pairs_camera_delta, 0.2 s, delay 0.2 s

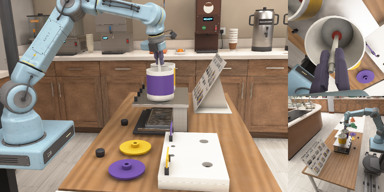R 71 -144 1167, 19 87 45, 78 14 -61, 10. Base. Camera 477, -3 -96 -26

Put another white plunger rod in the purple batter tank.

position x=+1 y=+18 z=+5 grip=-10 | base forward=+0 left=+0 turn_left=+0.0
